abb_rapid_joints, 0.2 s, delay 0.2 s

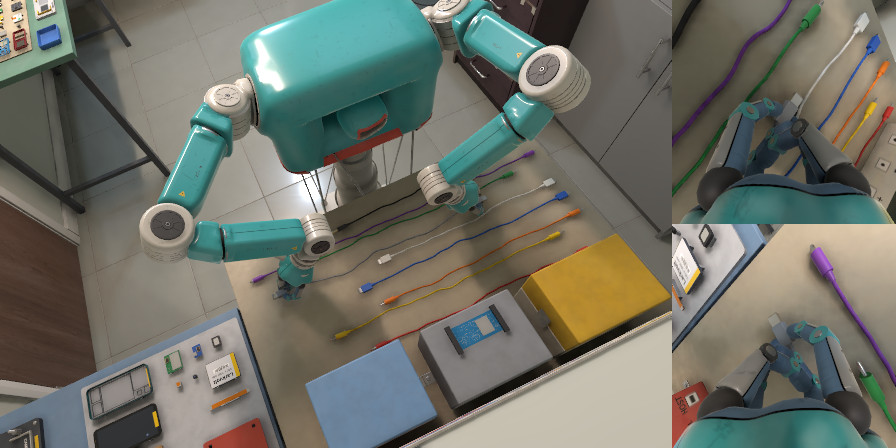R joints 87 58 -100 124 72 -98 -14, 378 -321 31, 10 -56 -82, -14 81 -57, 0, tips 0 24 80, 13 0 123, 0 -5 96, -10 0 123. L joints 107 31 -115 113 99 -83 6, 352 203 29, -2 58 -82, -3 82 58, 0, tips 0 -24 80, 11 0 122, 0 5 96, -12 0 122. Torso joints 423. Base. Camera 774 -205 1021, -46 6 -89, 36 92 -13
T_ROB_R: MoveAbsJ [86.7,57.5,-99.5,124.0,72.4,-98.5,-13.6], vmax, fine, tool0;
T_ROB_R: g_MoveTo 0.0;
T_ROB_R: Set_thumb [0.0,23.6,79.9];
T_ROB_R: Set_index [13.2,0.0,123.4];
T_ROB_R: Set_middle [0.0,-5.2,96.2];
T_ROB_R: Set_ring [-10.3,0.0,122.6];
T_ROB_L: MoveAbsJ [107.3,30.7,-115.1,112.9,99.0,-82.8,6.5], vmax, fine, tool0;
T_ROB_L: g_MoveTo 0.0;
T_ROB_L: Set_thumb [0.0,-23.8,79.7];
T_ROB_L: Set_index [10.8,0.0,121.8];
T_ROB_L: Set_middle [0.0,5.2,96.1];
T_ROB_L: Set_ring [-12.3,0.0,122.0];
Set_torso [422.9];
Set_base [0.0,0.0,0.0];

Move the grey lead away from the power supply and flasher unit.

T_ROB_R: MoveAbsJ [85.0,56.5,-100.4,123.2,70.5,-97.6,-12.9], vmax, fine, tool0;
T_ROB_R: Set_thumb [0.0,22.8,84.0];
T_ROB_R: Set_index [-2.2,0.0,114.5];
T_ROB_R: Set_middle [0.0,-12.0,85.2];
T_ROB_R: Set_ring [4.1,0.0,114.2];
T_ROB_L: MoveAbsJ [105.5,29.6,-115.9,112.1,97.5,-81.8,7.4], vmax, fine, tool0;
T_ROB_L: Set_thumb [0.0,-22.8,84.2];
T_ROB_L: Set_index [-3.7,0.0,113.2];
T_ROB_L: Set_middle [0.0,11.2,85.7];
T_ROB_L: Set_ring [2.8,0.0,113.4];
